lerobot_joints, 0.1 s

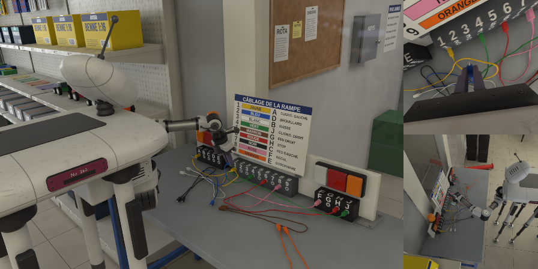R joints -67 104 86 104 -96 -72 -27, 791 100 129, 34 -7 -94, -21 -98 0, 12. Torso joints 637. Base. Camera -255 -865 800, 63 69 -35, 72 -69 -6
{"j1.pos": -66.9, "j2.pos": 104.5, "j3.pos": 86.3, "j4.pos": 103.7, "j5.pos": -95.8, "j6.pos": -71.9, "j7.pos": -26.8, "grip.pos": 11, "t1.pos": 636.9, "forward.pos": 0.0, "left.pos": 0.0, "turn_left.pos": 0.0}

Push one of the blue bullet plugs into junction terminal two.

{"j1.pos": -64.4, "j2.pos": 104.0, "j3.pos": 90.7, "j4.pos": 101.9, "j5.pos": -91.2, "j6.pos": -70.2, "j7.pos": -37.0, "grip.pos": 0, "t1.pos": 636.2, "forward.pos": 0.0, "left.pos": 0.0, "turn_left.pos": 0.0}
